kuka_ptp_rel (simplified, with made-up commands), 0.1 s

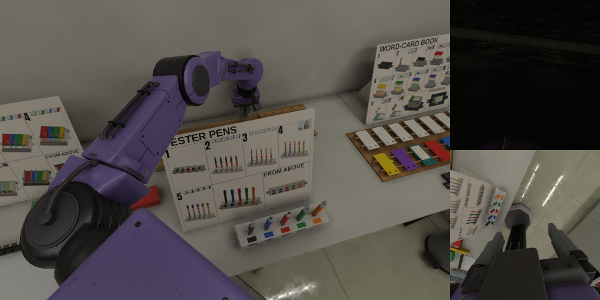R joints 170 39 42 112 -1 -108 80, 381 -187 416, 0 0 -100, 0 -100 0, 94. L joints 101 16 15 44 -7 -65 65, 663 355 47, 6 6 -100, 73 -68 0, 11. Torso joints 763. Base. Head 36 54. Camera 110 43 670, 47 35 -81, 59 -81 0

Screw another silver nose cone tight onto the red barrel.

R: PTP_REL {A1 0.01, A2 -0.09, A3 0.01, A4 -0.21, A5 0.18, A6 -0.18, A7 -0.01}
L: PTP_REL {A1 5.74, A2 1.00, A3 -1.07, A4 6.26, A5 -1.11, A6 0.29, A7 2.12}
L: GRIP(0.0)
SET_torso({t1 -1.1})
